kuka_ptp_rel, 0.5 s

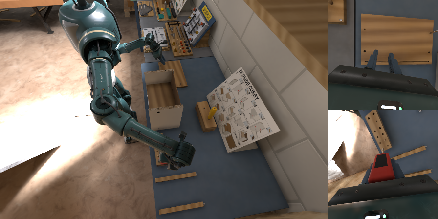R joints 89 99 -98 56 98 -98 -108, 187 -714 1030, -16 22 -96, 88 -41 -24, 42. L joints 9 -1 -31 109 -1 -90 9, 442 29 904, 44 -17 -88, -37 -93 0, 30. Torso joints 494. Base. Camera 110 -866 1712, 19 50 -85, 94 -34 1

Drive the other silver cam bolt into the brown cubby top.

R: PTP_REL {A1 0.42, A2 -0.42, A3 2.48, A4 -0.96, A5 -1.71, A6 -2.39, A7 -0.23}
R: GRIP(20.2)
L: PTP_REL {A1 -0.06, A2 0.07, A3 0.05, A4 0.04, A5 0.07, A6 0.07, A7 -0.03}
